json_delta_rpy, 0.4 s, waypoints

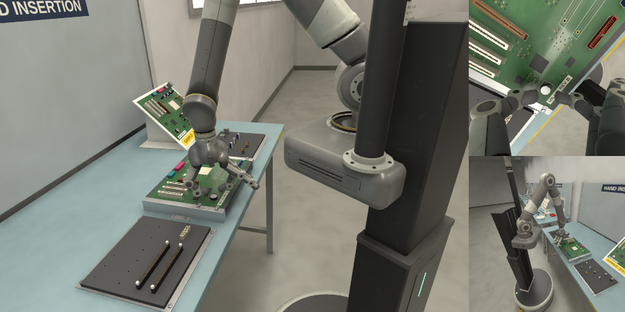R 352 250 63, -2 -3 -100, -42 -91 4, 27, tips 0 -27 158, 30 119 162, 0 24 160, -30 123 158. Base. Camera -322 658 575, 72 -53 -45, -61 -79 -6

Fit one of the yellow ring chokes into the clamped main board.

{"arm": {"position": {"x": -0.1, "y": 1.3, "z": 17.4}, "thumb": {"thumb_x": 0.0, "thumb_y": 0.4, "thumb_z": 0.0}, "index": {"index_x": 0.0, "index_y": 6.0, "index_z": -4.8}, "middle": {"middle_x": 0.0, "middle_y": 0.6, "middle_z": -0.1}, "ring": {"ring_x": 0.0, "ring_y": 0.4, "ring_z": -0.3}}, "base": {"forward": 0.1, "left": 0.0, "turn_left": 0.0}}
